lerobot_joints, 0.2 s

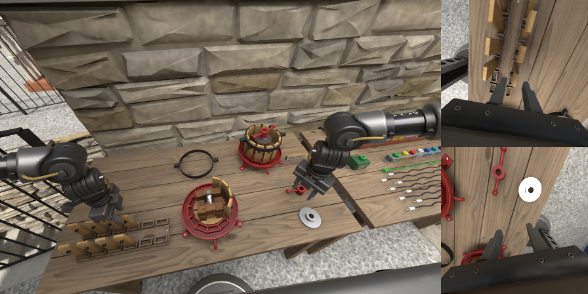R joints 101 53 -124 125 -65 -8 -145, 400 -350 211, -1 1 -100, -83 -56 0, 50. L joints 90 49 -117 120 -67 -13 72, 411 331 169, 0 1 -100, 100 7 0, 33. Torso joints 880. Base. Camera 130 -9 777, 68 -8 -73, -12 -99 0
{"right_j1.pos": 100.9, "right_j2.pos": 52.7, "right_j3.pos": -123.8, "right_j4.pos": 125.0, "right_j5.pos": -65.3, "right_j6.pos": -8.0, "right_j7.pos": -145.4, "right_grip.pos": 45, "left_j1.pos": 89.8, "left_j2.pos": 49.3, "left_j3.pos": -116.8, "left_j4.pos": 119.6, "left_j5.pos": -66.5, "left_j6.pos": -13.3, "left_j7.pos": 71.7, "left_grip.pos": 30, "t1.pos": 880.4, "forward.pos": 0.0, "left.pos": 0.0, "turn_left.pos": 0.0}

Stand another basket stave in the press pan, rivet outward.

{"right_j1.pos": 100.9, "right_j2.pos": 52.7, "right_j3.pos": -123.8, "right_j4.pos": 124.9, "right_j5.pos": -65.3, "right_j6.pos": -8.0, "right_j7.pos": -145.5, "right_grip.pos": 45, "left_j1.pos": 88.1, "left_j2.pos": 48.7, "left_j3.pos": -116.9, "left_j4.pos": 118.0, "left_j5.pos": -65.4, "left_j6.pos": -14.3, "left_j7.pos": 70.7, "left_grip.pos": 30, "t1.pos": 880.3, "forward.pos": 0.0, "left.pos": 0.0, "turn_left.pos": 0.0}
